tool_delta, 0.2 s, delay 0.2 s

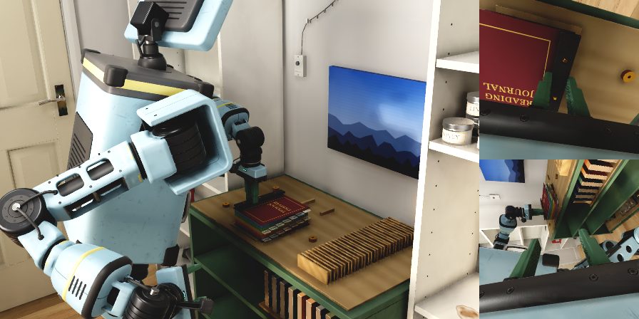R -116 640 978, 36 32 88, 15 91 -39, 60. L 13 724 1604, 0 100 0, -56 0 83, 23. Base. Camera 817, -1 34 94, 100 4 0

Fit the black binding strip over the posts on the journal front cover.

R500500501500500500500 L502502499500499499477 B500500500
